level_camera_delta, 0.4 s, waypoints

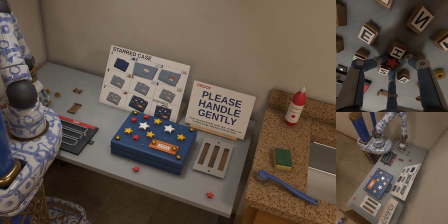R -542 1197 1451, 8 100 -3, 33 0 94, 32, tips 0 -24 146, 21 12 147, -21 12 147. Base. Camera 1215, 6 63 77, 100 -9 0

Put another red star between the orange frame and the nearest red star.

R501500501500500500475t500508500i492495500m506496500 B500500500
